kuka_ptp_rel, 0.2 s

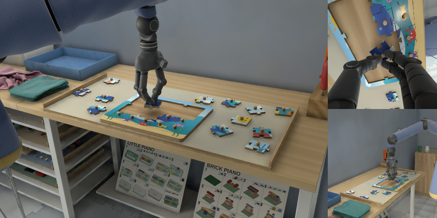R joints 106 30 -113 113 -71 6 2, 689 -98 79, 1 0 -100, -98 17 0, 0, tips 0 -12 177, 15 14 179, -15 8 177. Torso joints 604. Camera -133 -891 570, 67 60 -43, 65 -76 -4

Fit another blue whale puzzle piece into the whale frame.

PTP_REL {A1 -0.87, A2 2.15, A3 0.62, A4 2.42, A5 -0.71, A6 -1.43, A7 10.63}
GRIP(0.0)
